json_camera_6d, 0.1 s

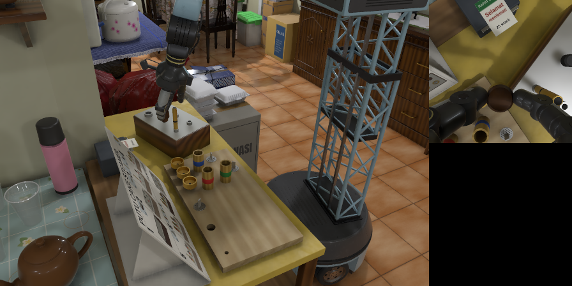R -166 -110 1199, -27 75 60, 20 -57 80, 28, tips 0 -27 175, 30 95 176, 0 25 178, -30 101 174. Camera 1595, -1 -83 -55
{"arm": {"position": [-0.166, -0.110, 1.199], "rotation": [-0.943, -0.334, 0.000, 0.200, -0.566, 0.799], "gripper": 0.028, "thumb": [0.000, -0.027, 0.175], "index": [0.030, 0.095, 0.176], "middle": [0.000, 0.025, 0.178], "ring": [-0.030, 0.101, 0.174]}}

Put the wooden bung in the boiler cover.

{"arm": {"position": [-0.190, -0.147, 1.233], "rotation": [-0.924, -0.375, 0.067, 0.285, -0.562, 0.777], "gripper": 0.014, "thumb": [0.000, -0.019, 0.173], "index": [0.030, 0.095, 0.176], "middle": [0.000, 0.012, 0.173], "ring": [-0.030, 0.108, 0.170]}}
